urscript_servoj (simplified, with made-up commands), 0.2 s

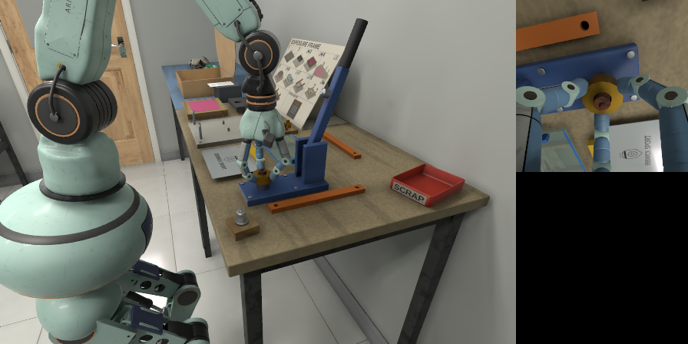R joints 21 6 128 6 37 -164, 313 -126 56, 0 0 -100, -75 67 0, 35, tips 0 -24 146, 23 12 146, -23 13 146. Torso joints 219. Base. Camera 117 -672 374, 28 83 -48, 94 -33 -3
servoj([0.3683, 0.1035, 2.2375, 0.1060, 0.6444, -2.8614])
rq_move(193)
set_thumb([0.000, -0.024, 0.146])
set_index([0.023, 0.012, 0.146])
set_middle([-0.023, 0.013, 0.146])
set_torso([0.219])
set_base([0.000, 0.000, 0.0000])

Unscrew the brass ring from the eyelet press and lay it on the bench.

servoj([0.3675, 0.1019, 2.2400, 0.1093, 0.6447, -2.9100])
rq_move(219)
set_thumb([0.000, 0.003, 0.131])
set_index([-0.012, -0.006, 0.122])
set_middle([0.012, -0.006, 0.122])
